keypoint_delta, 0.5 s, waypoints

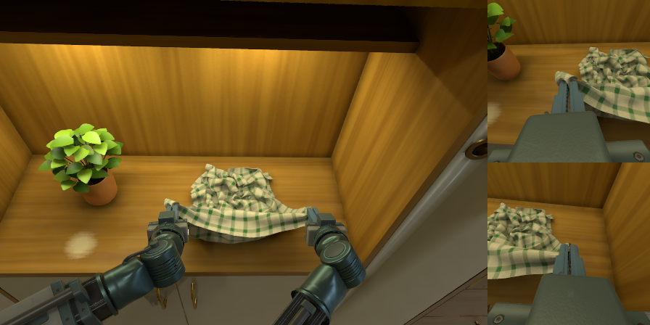R 202 734 450, -1 58 81, 100 0 2, 2. L -143 734 446, -10 58 81, 99 -1 13, 3. Camera 1803, 3 77 63, 100 -4 0

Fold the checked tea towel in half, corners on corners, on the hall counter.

R500438502504504496495504496 L500438501495504498504504499
